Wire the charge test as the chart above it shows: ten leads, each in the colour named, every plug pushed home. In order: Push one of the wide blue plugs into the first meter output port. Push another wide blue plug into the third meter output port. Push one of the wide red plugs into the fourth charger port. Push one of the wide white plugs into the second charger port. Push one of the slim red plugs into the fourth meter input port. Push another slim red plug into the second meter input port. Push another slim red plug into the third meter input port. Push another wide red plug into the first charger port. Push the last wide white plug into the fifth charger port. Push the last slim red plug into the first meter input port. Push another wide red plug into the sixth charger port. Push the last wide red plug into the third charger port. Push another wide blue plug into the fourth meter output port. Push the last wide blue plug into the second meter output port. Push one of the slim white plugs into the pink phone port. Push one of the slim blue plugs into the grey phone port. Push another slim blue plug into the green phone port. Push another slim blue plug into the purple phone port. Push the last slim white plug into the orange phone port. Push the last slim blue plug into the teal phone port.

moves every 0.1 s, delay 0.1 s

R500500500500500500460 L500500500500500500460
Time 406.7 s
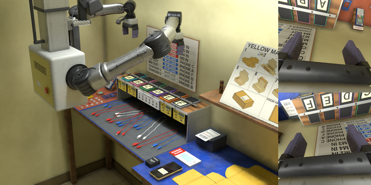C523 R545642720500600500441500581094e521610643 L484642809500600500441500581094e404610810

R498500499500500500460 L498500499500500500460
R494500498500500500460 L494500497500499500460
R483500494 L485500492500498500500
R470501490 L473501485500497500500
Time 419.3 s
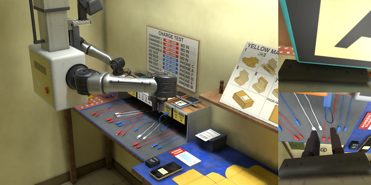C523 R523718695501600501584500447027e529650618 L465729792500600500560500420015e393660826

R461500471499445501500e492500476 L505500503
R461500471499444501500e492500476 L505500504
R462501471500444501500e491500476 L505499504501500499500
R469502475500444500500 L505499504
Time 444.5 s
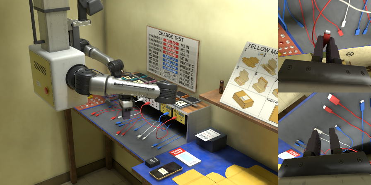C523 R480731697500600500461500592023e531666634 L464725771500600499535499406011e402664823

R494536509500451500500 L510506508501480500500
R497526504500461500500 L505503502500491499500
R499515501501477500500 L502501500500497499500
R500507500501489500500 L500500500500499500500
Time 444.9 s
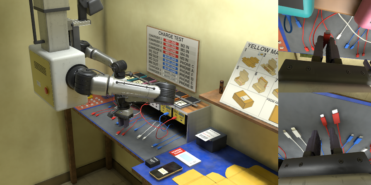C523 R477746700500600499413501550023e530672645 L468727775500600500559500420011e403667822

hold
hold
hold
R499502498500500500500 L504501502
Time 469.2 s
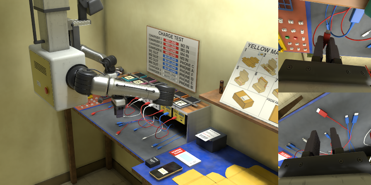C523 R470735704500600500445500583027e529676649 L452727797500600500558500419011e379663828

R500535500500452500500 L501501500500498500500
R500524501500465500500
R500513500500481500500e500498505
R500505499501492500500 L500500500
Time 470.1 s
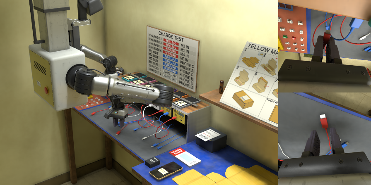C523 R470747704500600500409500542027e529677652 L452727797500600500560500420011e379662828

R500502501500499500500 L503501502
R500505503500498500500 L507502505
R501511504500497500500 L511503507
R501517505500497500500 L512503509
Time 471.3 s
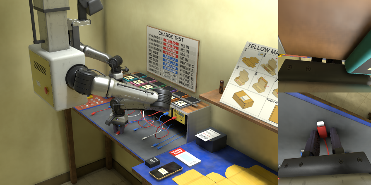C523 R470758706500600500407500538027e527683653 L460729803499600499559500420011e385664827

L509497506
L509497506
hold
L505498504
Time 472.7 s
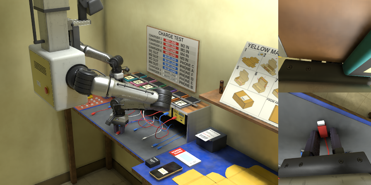C523 R471758706500600500407500538027e527683653 L461729803499600499560500420011e385664827

hold
hold
R500499500 L500499500
R499497500 L500495500
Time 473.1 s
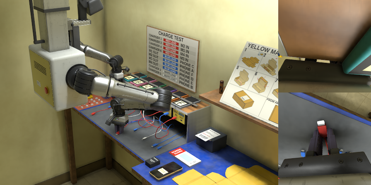C523 R471758706500600500407500538015e527683653 L461729803500600500560500420027e385664827

R500493500 L500488500
R500483500500504500500 L497479498
R501472499500510500500 L493474494500503500500
R502466498499524500500 L483481486500513500500
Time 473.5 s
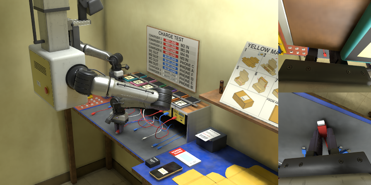C523 R470754706500600500408500540015e527681653 L460723803500600500560500420027e384661828

R502463497499538500500 L474492478500525500500
R502462495500547500500 L467499471500538500500e481495503
R504463494500552500500e503491486 L465500467500549500500e484495502
R505466494500553500500e503491488 L466500465500554500500e486498500
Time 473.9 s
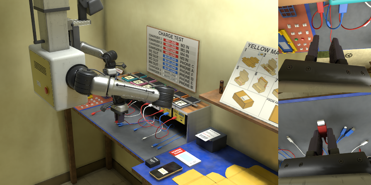C523 R472736704500600500449500586015e529676647 L448718792500600500518500402027e376658829

R505469494500554500500e502493489 L466501465500555501500e489500500
R504479493500554500500e501499488 L465505464500555501500e493502499
R504489494499554500500e500504488 L467510465500555501500e499504501
R506497495499554500500e498508488 L474521470499555501500e506510500
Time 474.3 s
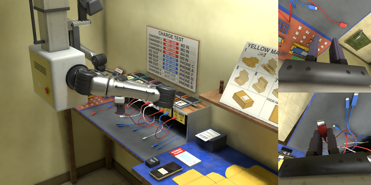C523 R474725702500600501518499598015e530674643 L435719778500600501447501415027e373658829

R510500498500553500500e498508487 L482531476499555500500e510515498
R519500504500553500500e498505487 L489539482500555500500e514519498
R528500510500554500500e499503489 L495542487500555500500e515518496
R537500517500554499500e499502492 L499538493500551500500e515513497
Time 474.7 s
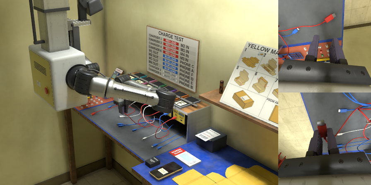C523 R478724701500600500584500554015e529677637 L426732767500600501401500483027e377664828

R542501521500554499500e499502496 L500532498500545500500e513508498
R543501523500553500500e500501500 L500521500500531500500
R542503524500553500500 L500511500500516500500
R536506522500549499500 L501503500500506500500
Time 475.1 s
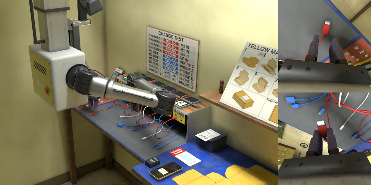C523 R496724710499600500597500475015e529678635 L426746765500600500411500546027e383669827

R528508518501543499500
R517507512501530499500
R508504506500516499500 L499500500500500500500
R503502502
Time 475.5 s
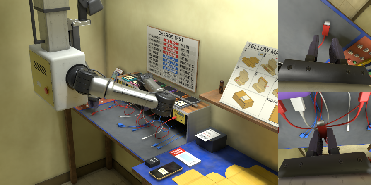C523 R509727718500600500562500421015e528681639 L426747765500600500414500551027e383669827

R501501501500501500500
hold
R500500500500500500500
hold
R503501502 L501502501
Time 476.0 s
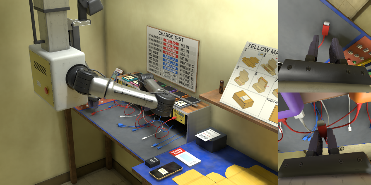C523 R509728718500600500560500420015e528682639 L426747766500600500414500551027e383669827

R506502505 L501505502500499500500
R510503508 L501512503500498500500
R512503509 L502518504500497500500
R511502508 L501521503
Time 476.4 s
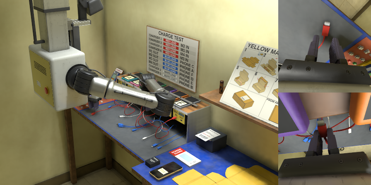C523 R512728720500600500559500420015e528682640 L426749766500600500413500550027e383670827

R510501507 L501520501
R508500506 L500514500
R506500504 L500507500
R505500504
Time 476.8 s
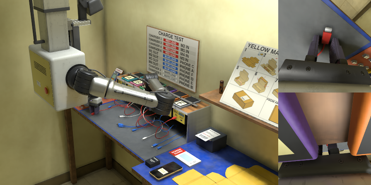C523 R516729724500600500560500420015e528682643 L427757767500600500413500549027e383675826

R505500504
R507499505
R510498507
R510498507
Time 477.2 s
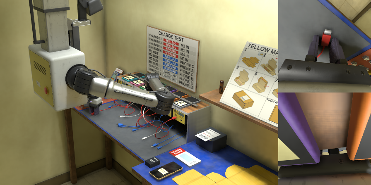C523 R517729725500600499560500420015e528681644 L426758767500600500413500549027e383675826

R508498506
hold
R506498504
R504499503
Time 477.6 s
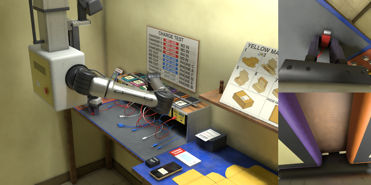C523 R518729725499600499560500420015e528681645 L426758766500600500413500549027e383675826

R501500501
hold
hold
hold
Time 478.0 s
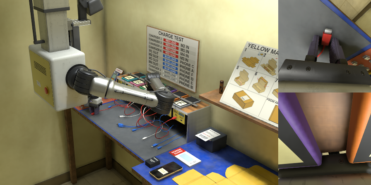C523 R518729725500600500560500420015e528681644 L427758767500600500413500549027e383675826

R501500501500500500512 L501500501500500500473
hold
hold
L500500500
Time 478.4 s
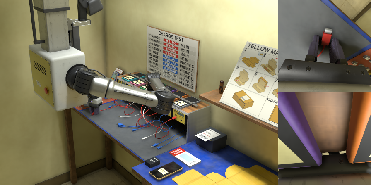C523 R518729725500600500559500420016e528681645 L427758767500600500413500549027e383675826

hold
hold
hold
hold
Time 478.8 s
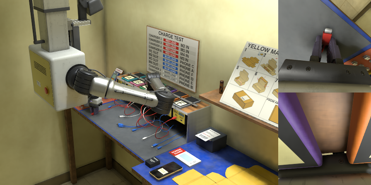C523 R519729726500600500560500420027e528681645 L427758767500600500413500549015e383675826

R500497500
R500491500
R498483499
R496475496500499500500
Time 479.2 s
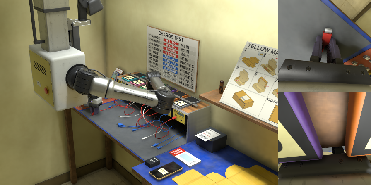C523 R518726726500600500559500420027e528681645 L427758767500600500413500549015e383675826

R491477489500493500500 L500498500
R483487479500482500500 L500494500
R479496468500468500500e501493472 L500484499500498500500
R479500458500455500500e500490461 L501470497500494500500
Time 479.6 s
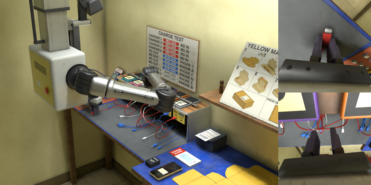C523 R513718719500600500574500433027e529677640 L427756767500600500412500548015e383675826

R482500452500447501500 L507458492500484500500
R486500450499444501500 L513452483499471500500e516483499
R494500452499443500500 L519452473499459501500e532486495
R504500458500444500500 L525456466500453501500
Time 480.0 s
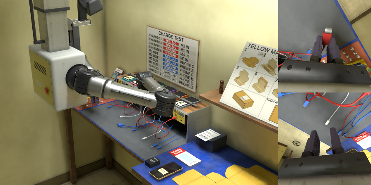C523 R506718698500600500600500507027e528672622 L431737762500600500401500517015e385668827

R512502465500445501500 L529466461500451500500
R517504470499445501500 L532479461500450500500
R519511473500446500500 L536490464500451500500e551510476
R519521474500447500500 L543497470500452500500e546510474
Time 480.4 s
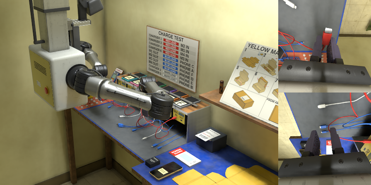C523 R512720683500600500562500579027e524668604 L444724746500600500416500446015e406668820

R518530475500447500500 L550500477500453500500e539511474
R517539477500445500500 L559500483500451500500e536509473
R514542481500446500500 L564500487500450499500
R509539488500449500500 L564501493500450499500
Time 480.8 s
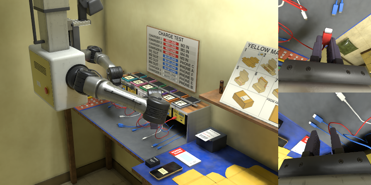C523 R520735673499600500485500599027e518668594 L468724737499600500474500403015e425672809

R504531494500457499500 L558504500500450499500
R501520498500471499500e501503502 L547507506500453499500
R500509500500485500500e502499503 L532508509500461499500
R500503500 L518506508500475499500
